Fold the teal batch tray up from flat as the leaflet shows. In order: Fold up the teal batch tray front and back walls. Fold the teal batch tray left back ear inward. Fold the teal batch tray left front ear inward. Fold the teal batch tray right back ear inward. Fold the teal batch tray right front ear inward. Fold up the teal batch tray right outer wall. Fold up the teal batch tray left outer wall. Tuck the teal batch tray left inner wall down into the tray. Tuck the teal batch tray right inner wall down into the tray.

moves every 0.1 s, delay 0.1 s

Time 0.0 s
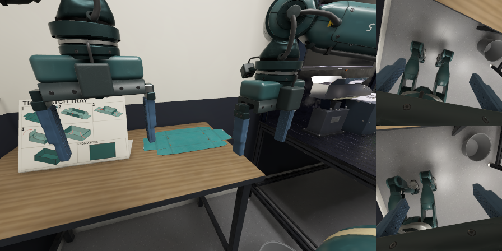C522 R537536319499600500590500545110e604500291 L470528303501600500589499545110e418486251 E474523

hold
B503499497
B512496488
B524492475
B537487462
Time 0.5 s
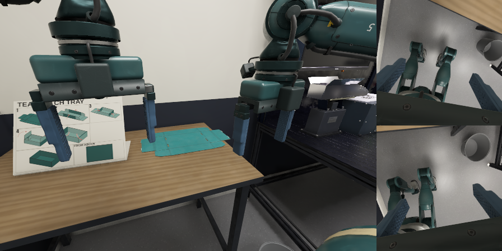C522 R537536319499600501590500545110e604500291 L470527303501600500589499545110e418486249 E474523

B547483452
B554480444
B559478439
B562476436
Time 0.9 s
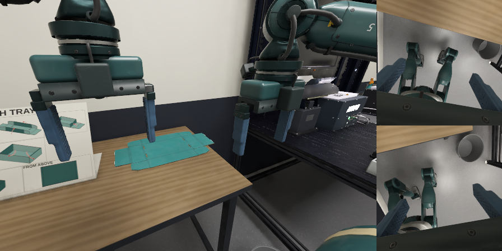C522 R537536319499600501590500545110e604500291 L470527303501600500589499545110e418486251 E474523

B561476436
B558478439
B554480443
B547483451
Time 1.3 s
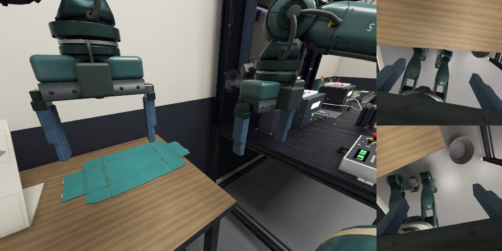C522 R537536319499600500590500545110e603500290 L470528303501600500589500545110e418486246 E474523

B538486461
B526491473
B514495485
hold
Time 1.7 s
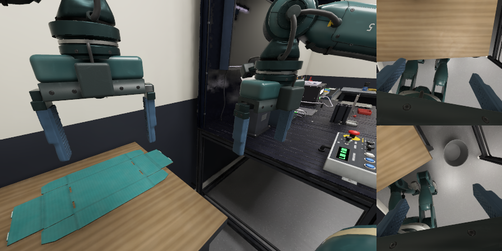C522 R537536319499600500590501545110e604500290 L470528303501600500589500545110e418486249 E474523

hold
hold
hold
hold
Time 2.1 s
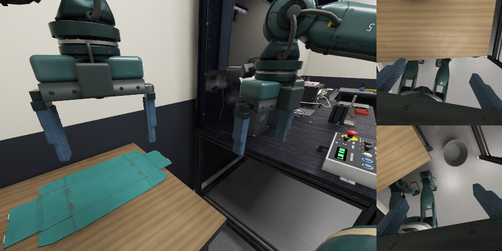C522 R537536319499600500590500545110e604500291 L470528303501600500589499545110e418486251 E474523

hold
E502501
E519513
E548532
E582555
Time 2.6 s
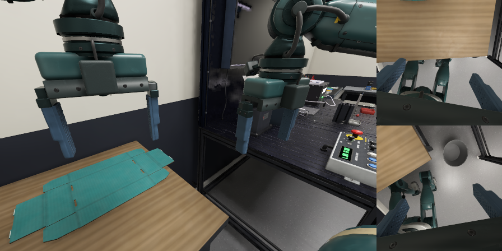C525 R543535317500600500592500539110e608499284 L475527305501600500592499539110e419485256 E478525

E605570
E609573
E592561
E560540
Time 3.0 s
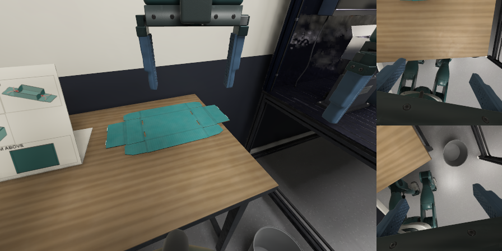C539 R573530297500600501600500502110e621494242 L506521312501600500600499502110e436480287 E499540

hold
hold
hold
hold
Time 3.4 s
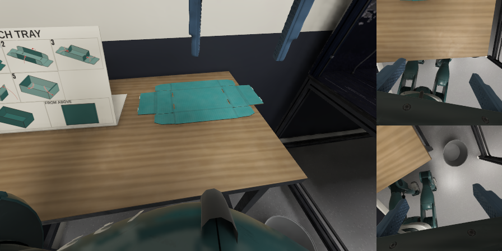C545 R582528287500600501599500486110e622492225 L518519311501600500599499487110e445478297 E508546

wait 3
R500500500500501501500
R499500501501502503500
R498501502501505506500
R496501503501508509500e504506494
R495500504502510513500e504508492
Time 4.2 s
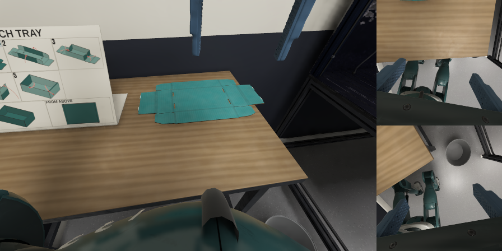C545 R581528287494600502598506481110e623494224 L518519311501600500599499487110e445478297 E508546

R493499505502513516500e507512490
R493498507502515520500e508516491
R492496509502517523500e509520490
R491492511501519527500e510523490
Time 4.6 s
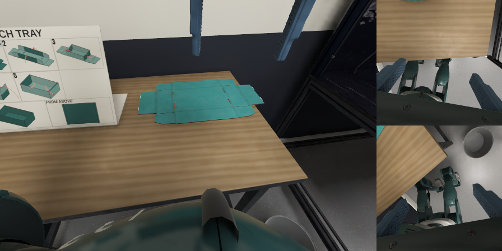C545 R579527290469595508588531463110e626500220 L518519311501600500599499487110e445478297 E508546

R491488514499521530500e511526492
R492485518497522534500e511528493
R494481521495523537500e510530495
R497477523493522540500e510534498
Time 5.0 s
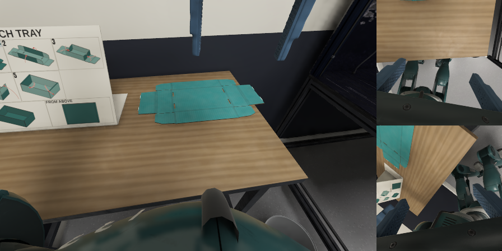C545 R575522296434573521550562440110e630512217 L518519311501600500599499487110e445478297 E508546

R500473526490521543500e510537502
R505471530487520546500e509539506
R510470533483518548500e508540511
R514471537479514550500e506539516
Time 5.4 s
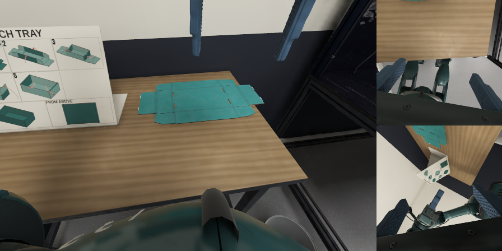C545 R575512306412533535494565424110e633523218 L518519311501600500599499487110e445478298 E508546

R517475542476510551500e504537522
R519481548473507552500e502535527
R518487552470503551500e499531531
R514495557467499550500e497526534
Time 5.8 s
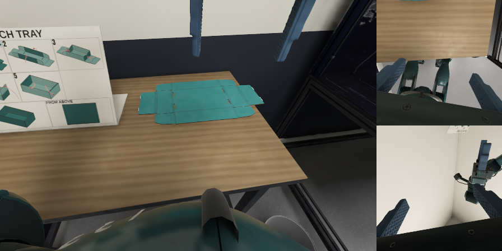C545 R582501323414481547450512414110e635539227 L518520311501600500599499487110e445478298 E508546

R507504561465496549500e494522538
R497513565463493547500e491518543
R486521566461490543500e489512544
R473527565459489540500e486507546
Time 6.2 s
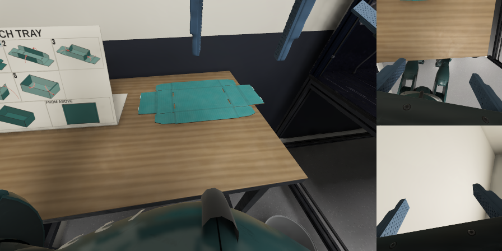C545 R585502348435454561474439425110e632549244 L518519311501600500599499487110e445478298 E508546

R461533562458489536500e484500546
R451538557458489531500e482494545
R444543550458490527500e479490545
R441545541459492522500
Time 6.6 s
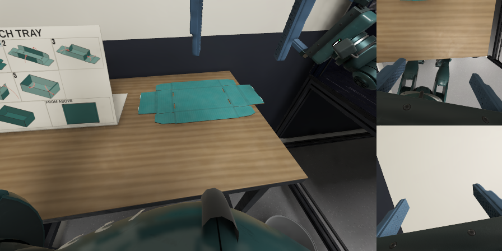C545 R570515374446464576526407475110e626549264 L518519311500600500599500487110e445478297 E508546

R441548532459495517500
R443549524460497513500
R448548516462500510500e476474530
R457546510465503506500e476474527
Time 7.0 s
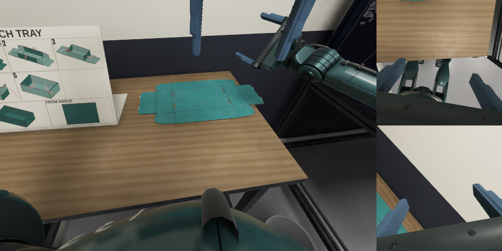C545 R542537390444502583552423537110e613539283 L518519311500600500599500487110e445478297 E508546

R466544504468506502500e475472523
R475541501471508500500e476471519
R483536498474510498500e476470516
R491531497477511497500e477472513
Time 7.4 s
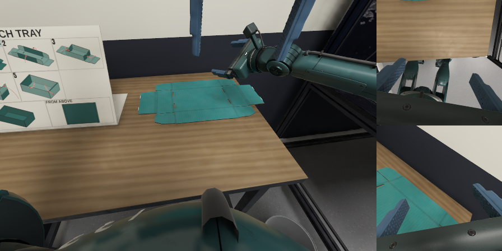C545 R529556391451538579559448562110e603528292 L518519311500600500599500487110e445478297 E508546

R497526496481512496500e479476510
R502521496484512496500e481477507
R505517496487512496500e483480505
R508512497490511496500e485483504
